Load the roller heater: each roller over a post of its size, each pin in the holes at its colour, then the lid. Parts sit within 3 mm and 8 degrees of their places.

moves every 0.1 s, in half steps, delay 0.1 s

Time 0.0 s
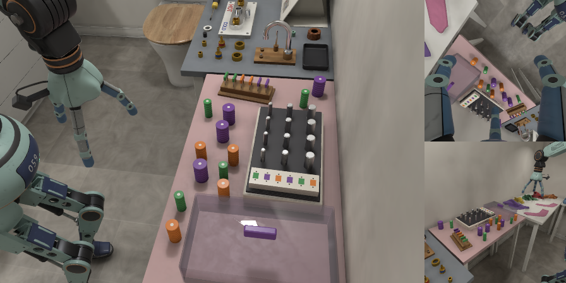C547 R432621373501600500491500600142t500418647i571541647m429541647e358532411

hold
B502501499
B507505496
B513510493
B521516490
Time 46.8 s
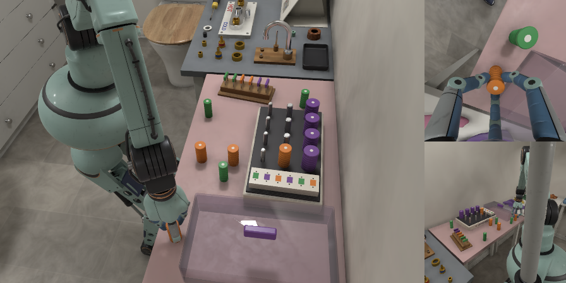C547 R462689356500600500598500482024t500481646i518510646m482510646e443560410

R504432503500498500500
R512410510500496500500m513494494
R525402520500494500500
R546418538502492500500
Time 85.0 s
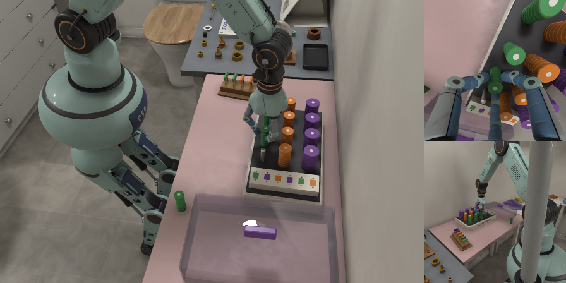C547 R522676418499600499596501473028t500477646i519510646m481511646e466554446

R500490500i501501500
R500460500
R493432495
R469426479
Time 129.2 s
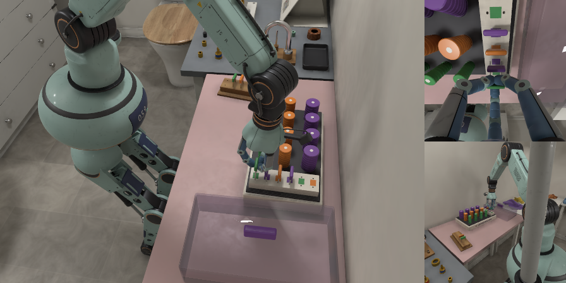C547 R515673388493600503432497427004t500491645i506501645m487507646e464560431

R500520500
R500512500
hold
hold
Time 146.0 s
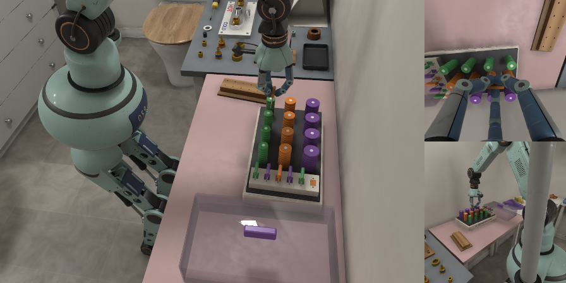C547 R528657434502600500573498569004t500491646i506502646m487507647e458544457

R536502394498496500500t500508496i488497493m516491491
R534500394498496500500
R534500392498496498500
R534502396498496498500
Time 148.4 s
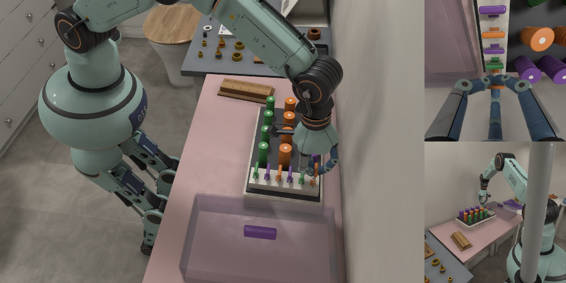C547 R546671381510599495569497572005t500491645i507502646m488508647e474573429

R500520500
R500528500t500506497i490500495m514492491
R500528500t500507497i489500495m516491491
Ri491494494m507496496
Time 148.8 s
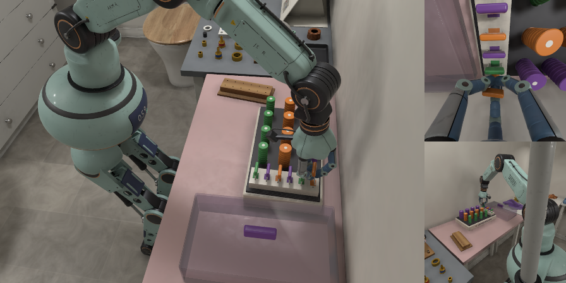C547 R546675381510599495569497572000t500492645i505504646m493504643e475574428

R500502500t500504498i492494495m505498498
Rt500501502i498498501m499501503
hold
R500498500t500503501m501500502
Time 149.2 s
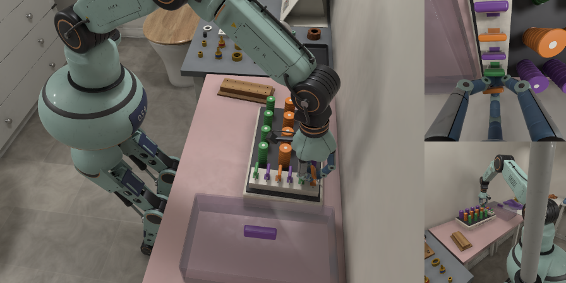C547 R546676381510599495569497572000t500492647i506504647m492504646e475575428

R500480500t500504500m504498501
R500464500t500504499
R500462500t500505498i494496497m504498498
R500470500t500507496i492495495m506496495
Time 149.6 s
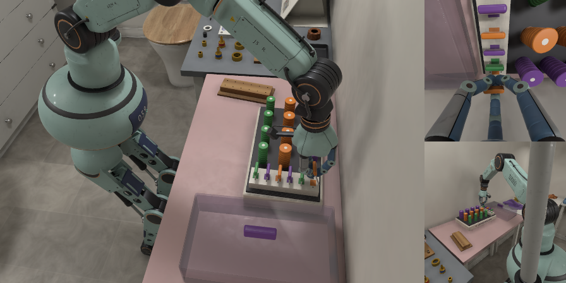C547 R546671381510599494569497572000t500493648i506504649m492504648e474573429

R500484500t500509495i489493493m509495494
Rt500513493i485490490m514492491
Rt500513493i484489489m515491491
Rt500513493
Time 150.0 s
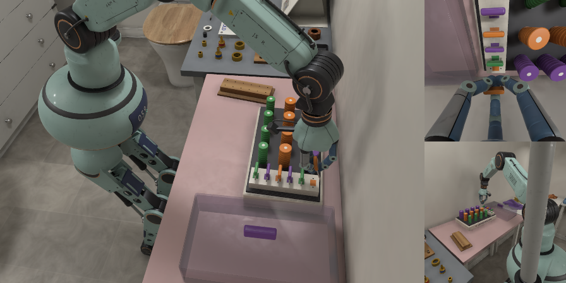C547 R546668381510599494569497572000t500494647i505504648m493504647e473571429

hold
Ri484490489
Rm514492491
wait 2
R500474500
R500446502
R496420512
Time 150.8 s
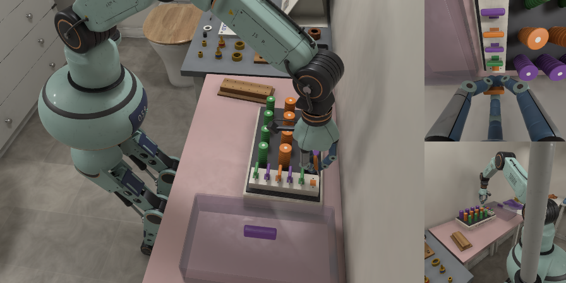C547 R546668381510599495569497572000t500494647i505504648m494504647e473571429

R493410527
R489414555
R483438580
R480462596501502504500
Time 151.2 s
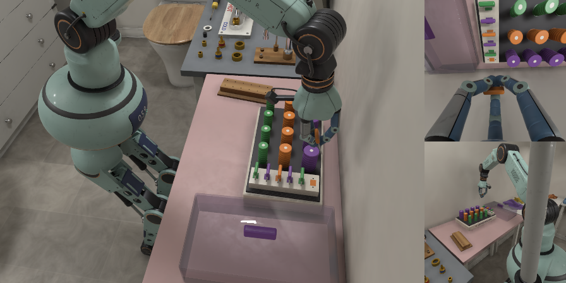C547 R545650385511599494569497572000t500494647i505504648m494504647e468560435

R478484606505506509500
R478498608504506511500
R478504608504506511500
R476506609504508511500
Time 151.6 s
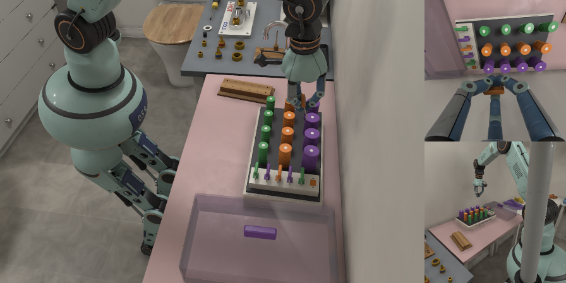C547 R539643410506600495571499570000t500494647i505504648m494504647e462550447

R478504608504508511500
R478504608504506511500
R478506608504506511500
R478506606504506511500
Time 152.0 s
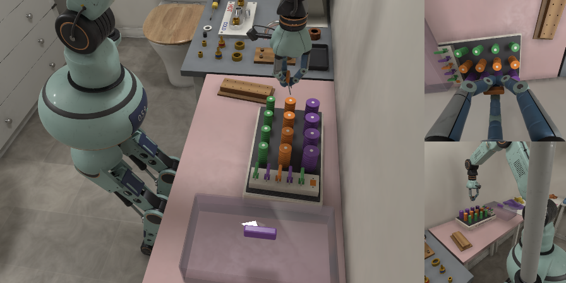C547 R535644431499600497575502566000t500494647i505504648m494504647e459545457

R478508608504506511500
R478518606504508511500
R479532604504508511500
R480546598504506511500
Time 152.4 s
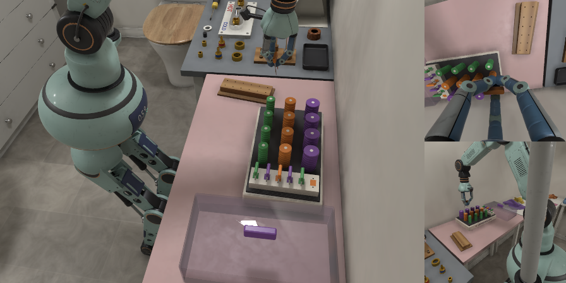C547 R529646457491600500578508562000t500494647i505504648m494504647e458544464

R481556590503506509500
R483564580503506509500
R486570571503506509500
R489570551
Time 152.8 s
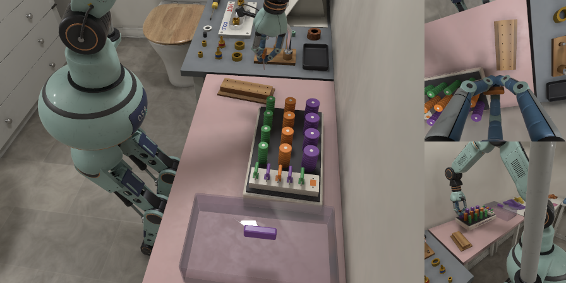C547 R524658477483599502580513559000t500494647i505504648m494504647e463547471

R492568533
R495566517
R499560508
R500552502
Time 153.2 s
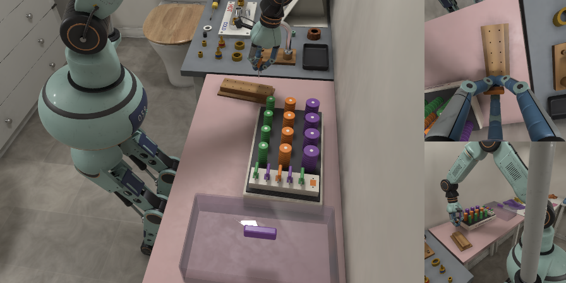C547 R522673486481598503581514557000t500494647i505504648m494504647e471553475

R500542500
R500524498
hold
hold
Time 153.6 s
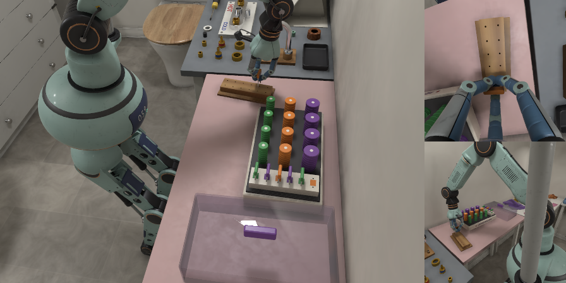C547 R522682486481598503581514557000t500494647i505504648m494504647e475558475

hold
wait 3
R498504502
R495508503
R496510501
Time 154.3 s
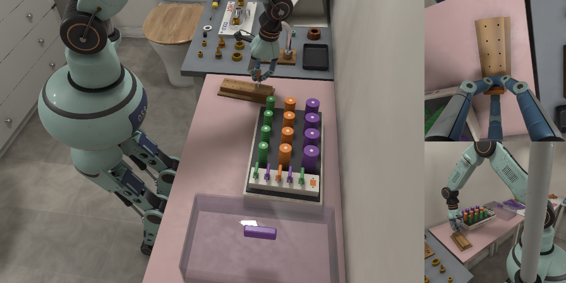C547 R522683486481598503581514557000t500494647i505504648m494504647e475558475

R498508500
R500508500
R500508500
R500506500
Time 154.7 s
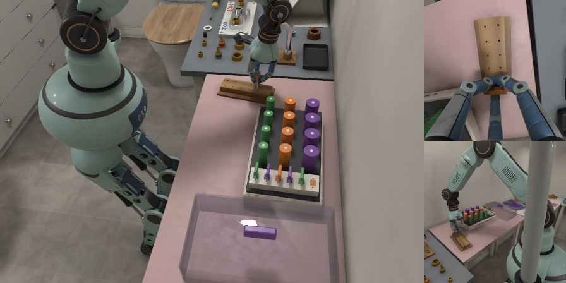C547 R522685486481598503581514557000t500494647i505504648m494504647e475559476

R500506500
R500506500
R500506500
R500506500
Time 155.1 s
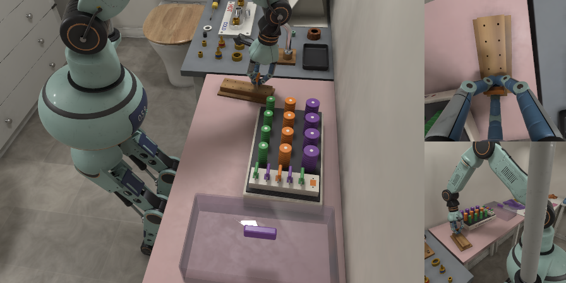C547 R521686486481598503581514557000t500494647i505504648m494504647e476560476

R500506500
R500504500
hold
hold
R500506500
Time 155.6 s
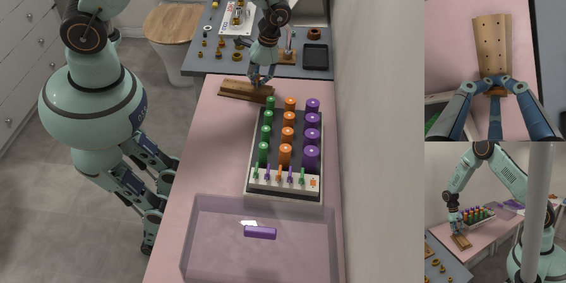C547 R521687486481598503581514557000t500494647i505504648m494504647e477560476

R500510500
R500510500
R500508500
R500506500
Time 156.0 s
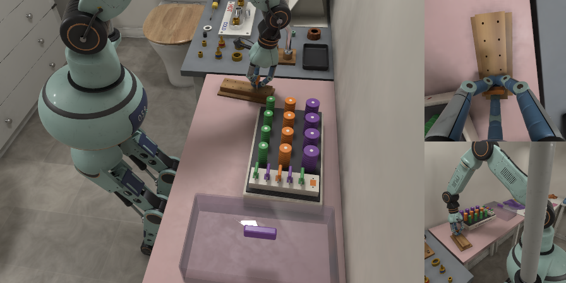C547 R521689486481598503581514557000t500494647i505504648m494504647e478561476

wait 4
Rt500509495i488492492m510494493
Rt500498498i500499496m500500497
Rt500488499i510505498m491505499
Rt500485500i513506499m489506500
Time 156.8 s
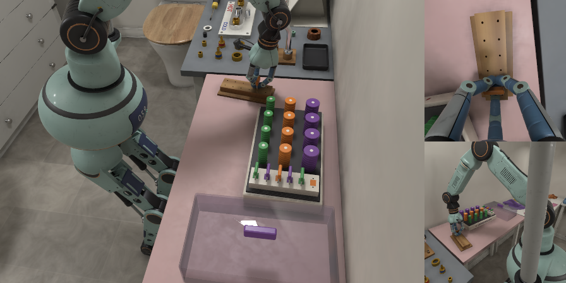C547 R522690486481598503581514557000t500493647i505504647m493504646e478562476

Rt500488501
hold
Rt500499500
hold
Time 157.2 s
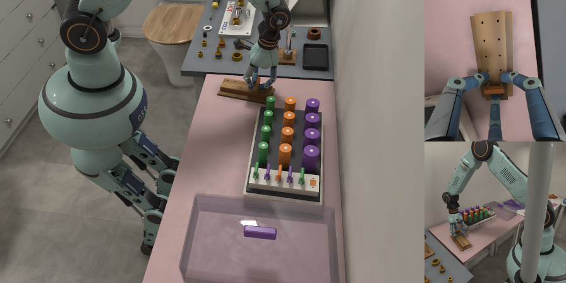C547 R522690486481598503581514557025t500479647i517510646m483510646e478562476

hold
R500496500499496494500
R500490498498494486500
R498488498499494484500
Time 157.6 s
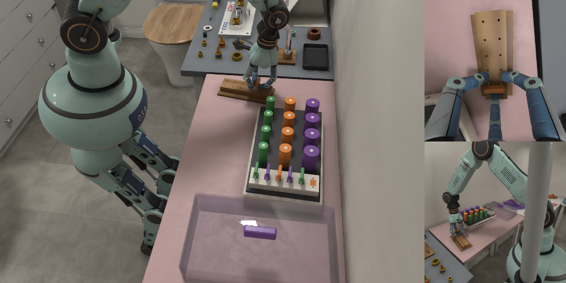C547 R522689486485599502580511559026t500479647i518510646m482510646e477561476

R498488498499492484500
R498490500497492483500
R500490500499494484500
R500494500500496490500
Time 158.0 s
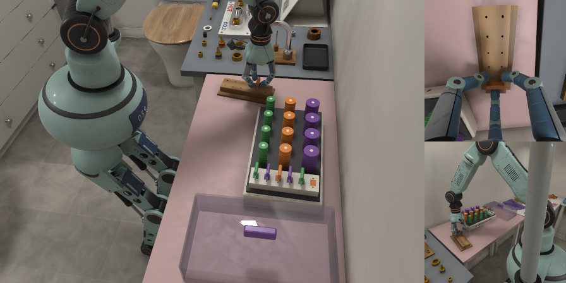C547 R522687486497600500578502563026t500479647i518510646m482510646e472555476

hold
R500500500
hold
hold
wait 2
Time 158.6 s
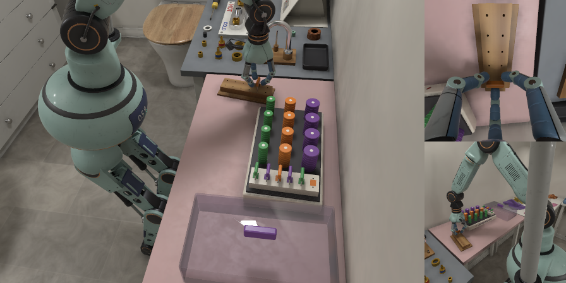C547 R522686486500600500577500564026t500479647i518510646m482510646e471554476

Rt500506500i496498500m504498500
R498500500
Rt500506500i496498500m504498500
Rt500506500i496498500m504498500
Rt500506500i496498500m504498500
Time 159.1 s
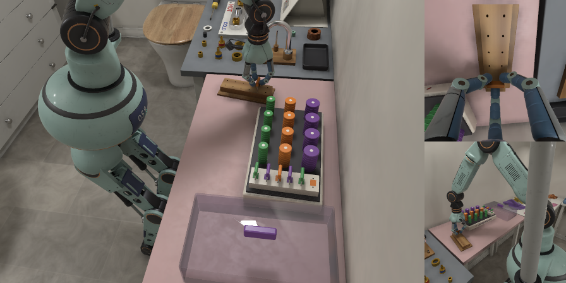C547 R522686485500600500577500564016t500486647i515508646m485508647e471554476

Rt500506500i496498500m499500500
R500502500t500506499i496498500m499500499
Rt500507499i496497500
Rt500501499i496497500
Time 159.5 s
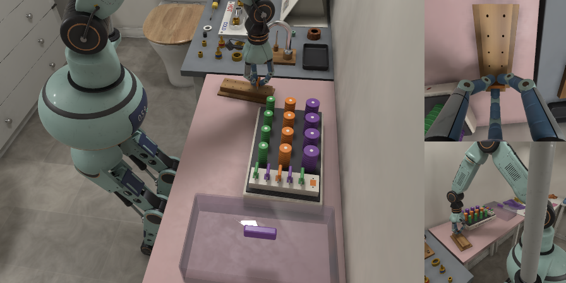C547 R522686485500600500577500564009t500492647i510506647m485509647e471554476

Ri495497500m501500500
R500488500i495497500m501500500
R500470500t500505498i496498497m504498498
R501444496t500509496i492496493m509495495
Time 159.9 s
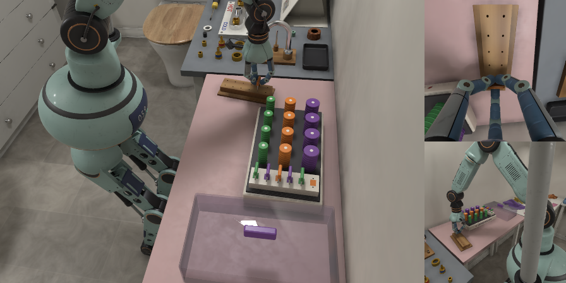C547 R522684485500600500577500564007t500492647i507503648m484509647e470553476

R502418490t500513494i487493490m514492492
R507412471
R513418445500498500500
R519436422
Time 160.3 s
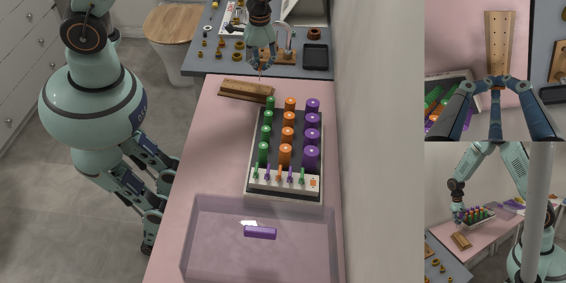C547 R523667481501600500577499564004t500495646i506504646m486509646e461545473

R522456406498496500500
R524472394498496500500
R524482394500496500500
R524490392498496500500
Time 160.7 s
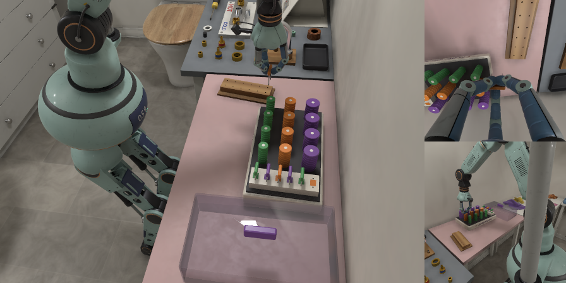C547 R527658460501600500575499566004t500495646i506504646m486509646e457543466

R524496392498496500500
R524500392498496498500
R524502392498496498500
R524500392498496498500
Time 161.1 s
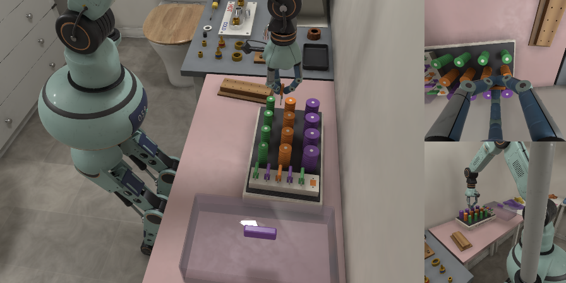C547 R533657436502600500573498569004t500495646i506504646m486509646e461547457

R524500392498496498500
R524500392498496498500
R524500391498496500500
R524500394498496500500
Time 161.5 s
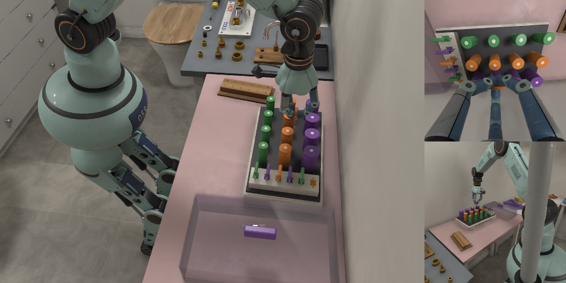C547 R538657415503600500571498571004t500495646i506504646m486509646e466554446

R526502393496496497500
R526506395496496497500
R524514394498496498500
R517532420498496498500
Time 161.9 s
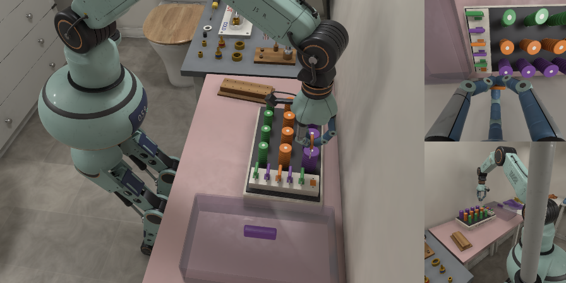C547 R544658388503600499568498573004t500495646i506504646m486509646e472565434

R509556459
R503552492
R502528502
R500506502
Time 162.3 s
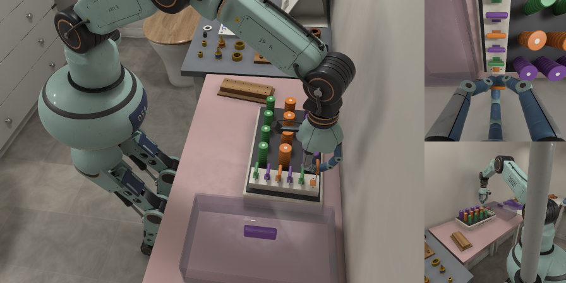C547 R546668380504600499567498574004t500495646i506504646m486509646e475576427

hold
R500500500
hold
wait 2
R500506502495502503500
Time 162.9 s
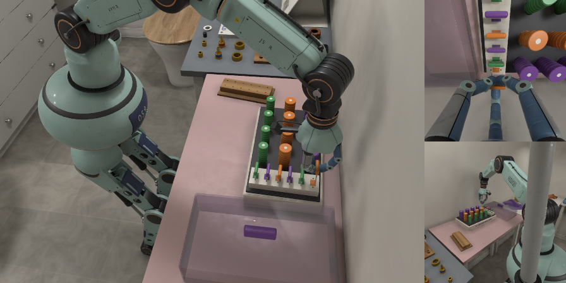C547 R546668380504600499567498574004t500495646i506504646m486509646e475576427

R500510502490504509500
R500508500
hold
hold
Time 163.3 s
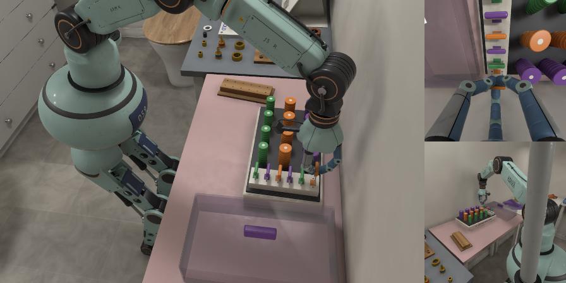C547 R546669380500600494568504573004t500495646i506504646m486509646e477577428

hold
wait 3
R500502502
R498506502498502502500
R498506502
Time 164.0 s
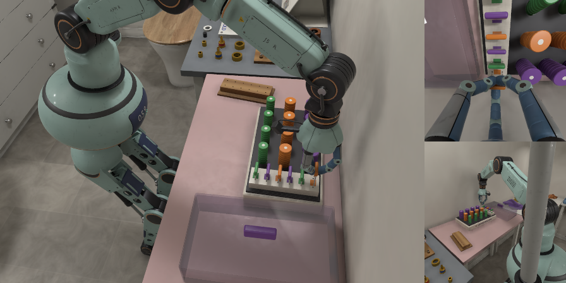C547 R545669380500600494568504573004t500495646i506504646m486509646e477577428

R500506500500500500500
R500506500
R500508500
R500514500
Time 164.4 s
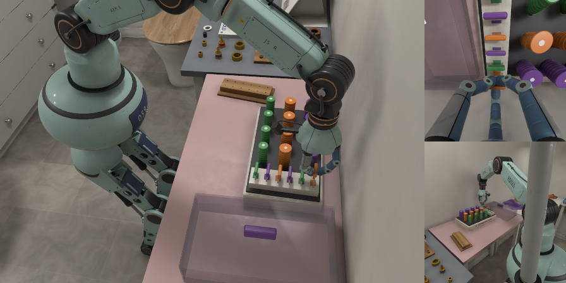C547 R545671381500600494569505573004t500495646i506504646m486509646e477578428

R500518500
R500520500
R500520500
hold
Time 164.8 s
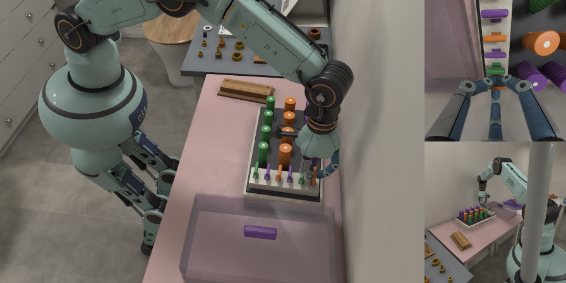C547 R545674381500600494569505573004t500495646i506504646m486509646e478579428

hold
hold
Rt500507496i491494494m509494495
Rt500503499i497498498m503498499
Rt500499500i501501500m499501500
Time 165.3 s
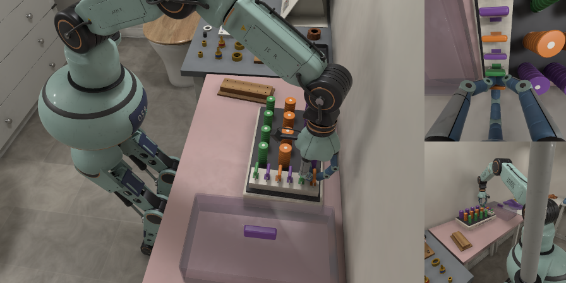C547 R545676381500600494569505573004t500495646i506504646m486509646e478580428

Rt500497500i503502500m497502500
R500500500t500495500i504502500m496502500
Rt500487500i509505500m490505500
Rt500487500i509504500m493503500
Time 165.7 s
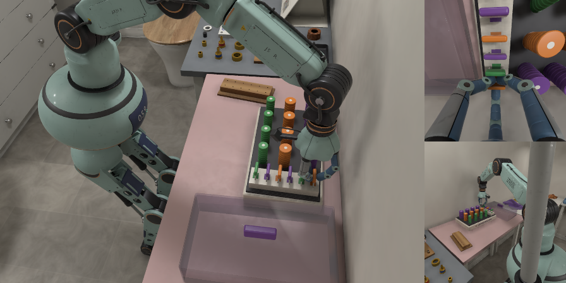C547 R545676381500600494569505573010t500492646i509506646m483511646e478580428

R500490500t500490500i508504500
R498460498t500481501i514507501m489506501
R491436490500502500500t500481500m492504501
R474432473500508500500t500486499i509505500m497502500
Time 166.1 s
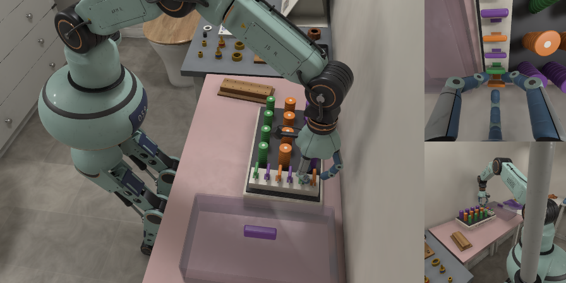C547 R545672380500600494569505573035t500476647i520512646m475515646e477578428

R462450459500520500500t500498500m501499500
R464476460500540498500t500503500
R471494469501558496500
R474504473503564496500t500502500
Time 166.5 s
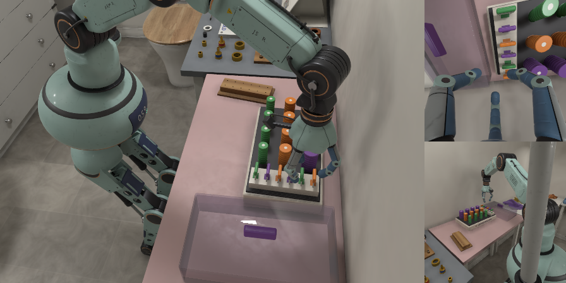C547 R538662373500600494580504560052t500465646i528516646m471517647e472572426

R476506474502562498500
R474506471500562498500
R474504471501564496500
R474504473501564496500
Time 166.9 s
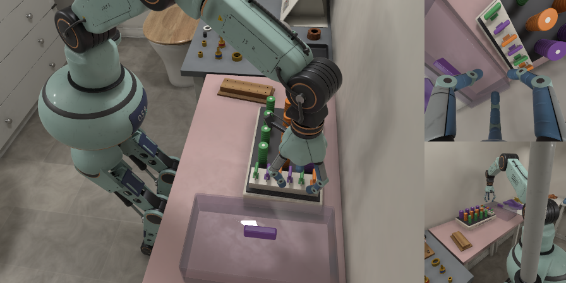C547 R533663367499600495599501516050t500467646i528517646m471517647e470573423

R476506474500562498500
R476506472500562498500
R476504472500564498500
R474504473502564498500
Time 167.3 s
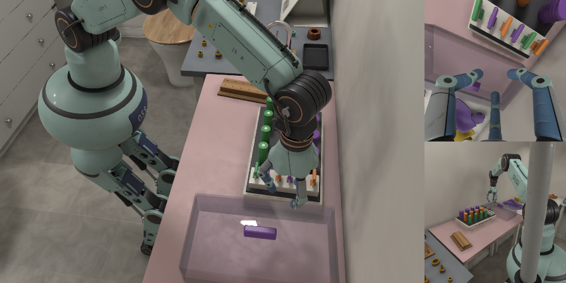C547 R528663362500600496596499473050t500467646i528517646m471516647e467573419

R474504473502562498500
R474506473500562498500
R474506473500562498500
R474506473502564500500
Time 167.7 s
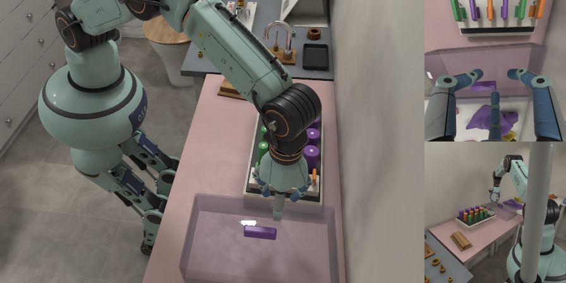C547 R522665355500600498569498427050t500467646i528517646m471516647e465574416

R476506472502564500500
R476506472500564500500
R474504473500562500500
R474504473500562498500
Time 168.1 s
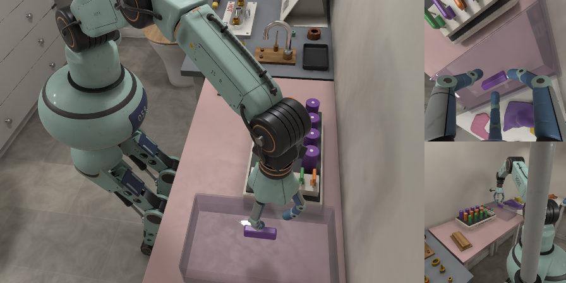C547 R516666349499600499526499403050t500467646i528517646m471516647e463576412

R480504476500552498500
R487502484500536500500
R493502493500520500500
R496500497500508500500
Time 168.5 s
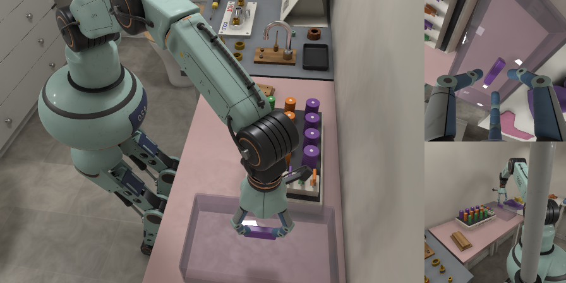C547 R512667344500600500487500401050t500467646i528517646m471516647e461577409

hold
R500500500
hold
hold
R502524500t500502500i499499500m502499500
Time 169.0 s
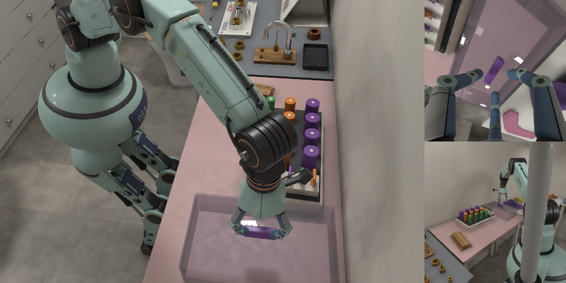C547 R511667344500600500484500401050t500467646i528517646m471516647e461577409

R502548502t500511500i490494500m511494500
R502550502t500511500
R502538500t500512500i490494500m511494500
R500520500t500511500i490494500m507496500
